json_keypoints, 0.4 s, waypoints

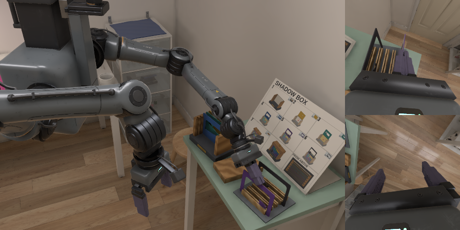R 393 -357 345, 7 3 -100, -39 -92 -5, 94. L 700 -55 126, 52 -57 -63, -74 -68 0, 1. Base. Camera 516 -902 999, -12 80 -59, 99 15 1
{"right": {"points": [384.6, -359.7, 464.5, 415.2, -304.2, 347.7, 370.5, -408.9, 341.9]}, "left": {"points": [637.4, 14.0, 202.2, 692.1, -61.8, 126.1, 707.9, -47.3, 126.1]}, "base": [0.0, 0.0, 0.000]}

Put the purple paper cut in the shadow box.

{"left": {"points": [637.2, 13.9, 222.1, 692.5, -61.3, 146.1, 707.3, -47.8, 146.1]}, "base": [0.1, 0.2, 0.000]}
